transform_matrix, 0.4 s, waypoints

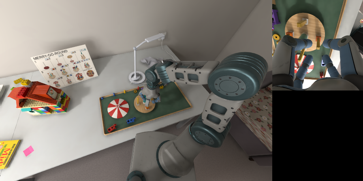R 374 136 905, 0 0 -100, -98 21 0, 44, tips 0 -31 157, 31 0 157, 0 31 158, -31 0 157. Base. Head 8 55. Camera 11 173 1526, 57 8 -82, 14 -99 0
matrix: -0.214 -0.977 -0.004 0.374 -0.977 0.214 0.002 0.136 -0.001 0.004 -1.000 0.905; gripper: 0.044; thumb: 0.000 -0.031 0.157; index: 0.031 0.000 0.157; middle: 0.000 0.031 0.158; ring: -0.031 0.000 0.157
base: 0.000 0.000 0.000
head: 0.140 0.960

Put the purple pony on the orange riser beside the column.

matrix: -0.183 -0.983 -0.008 0.382 -0.983 0.183 -0.005 0.139 0.006 0.007 -1.000 0.901; gripper: 0.043; thumb: 0.000 -0.032 0.157; middle: 0.000 0.031 0.157
